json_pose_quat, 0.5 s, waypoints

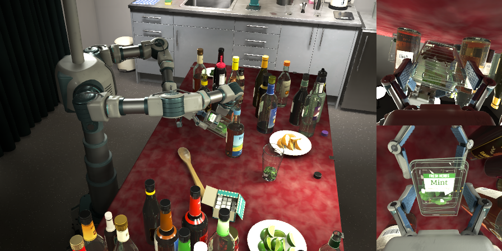R 596 -112 1003, -24 38 -90, 48 85 23, 88. L 567 -95 977, 80 -40 -44, 39 91 -14, 96. Camera 215 -1507 1963, 14 81 -57, 98 -17 0
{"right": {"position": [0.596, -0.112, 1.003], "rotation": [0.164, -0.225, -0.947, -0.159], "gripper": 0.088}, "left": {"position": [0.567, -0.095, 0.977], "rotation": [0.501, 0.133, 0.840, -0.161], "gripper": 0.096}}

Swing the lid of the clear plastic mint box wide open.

{"right": {"position": [0.599, -0.109, 0.981], "rotation": [0.129, -0.218, -0.955, -0.154], "gripper": 0.079}, "left": {"position": [0.563, -0.092, 0.952], "rotation": [0.403, 0.137, 0.890, -0.163]}}
